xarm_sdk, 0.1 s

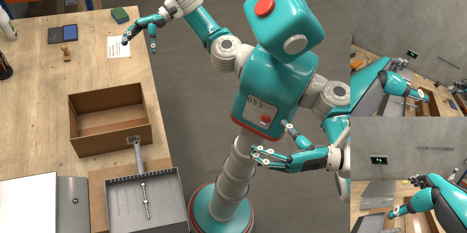R 213 -308 1422, 76 16 -63, 28 -96 9, 63, tips 10 -8 81, 14 69 82, 3 70 83, -8 70 80, -19 69 68. L 333 67 1508, -27 -95 -16, -96 27 4, 63, tips 10 8 81, 14 -69 82, 3 -70 83, -8 -70 80, -19 -69 68. Camera 649 78 1958, -48 -30 -82, -55 83 1
right.set_servo_cartesian([212.9, -308.4, 1421.7, 172.1, -50.2, 22.2])
right.set_gripper_position(850)
right.move_thumb(9.8, -7.6, 81.3)
right.move_index(13.9, 69.4, 82.1)
right.move_middle(2.6, 69.8, 82.7)
right.move_ring(-8.3, 70.1, 80.3)
right.move_little(-18.6, 68.6, 67.6)
left.set_servo_cartesian([332.8, 66.8, 1507.8, 165.8, -80.4, -91.6])
left.set_gripper_position(850)
left.move_thumb(9.9, 7.6, 81.4)
left.move_index(13.9, -69.4, 82.1)
left.move_middle(2.6, -69.7, 82.7)
left.move_ring(-8.3, -70.2, 80.2)
left.move_little(-18.6, -68.6, 67.6)

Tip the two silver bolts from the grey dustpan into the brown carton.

right.set_servo_cartesian([260.3, -290.9, 1407.7, 168.4, -43.1, 38.3])
left.set_servo_cartesian([333.0, 66.4, 1508.0, 166.1, -80.5, -92.0])
